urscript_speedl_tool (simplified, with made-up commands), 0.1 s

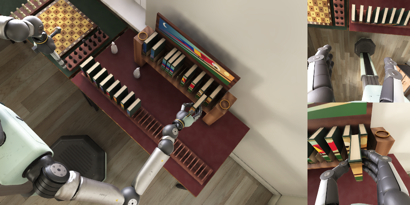R 298 1246 368, 65 40 65, 71 -1 -70, 19, tips 0 -24 144, 23 12 147, 0 13 147, -23 13 146. L -413 1044 551, 0 100 0, 74 0 -67, 126, tips 0 76 145, 23 -74 147, 0 -74 147, -23 -74 147. Base. Camera 1552, 6 95 30, 100 -6 0

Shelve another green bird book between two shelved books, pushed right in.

right: speedl(in_tool([0.018, -0.002, 0.046, 0.00, 0.00, 0.00]), a=5)
right: rq_move(245)
right: set_thumb([0.000, 0.000, 0.000])
right: set_index([0.000, 0.000, 0.000])
right: set_middle([0.000, 0.000, 0.000])
right: set_ring([0.000, 0.000, 0.000])
left: speedl(in_tool([0.000, 0.000, 0.000, 0.00, 0.00, 0.00]), a=5)
left: rq_move(0)
left: set_thumb([0.000, 0.000, 0.000])
left: set_index([0.000, 0.000, 0.000])
left: set_middle([0.000, 0.000, 0.000])
left: set_ring([0.000, 0.000, 0.000])
set_base([0.000, 0.000, 0.00])
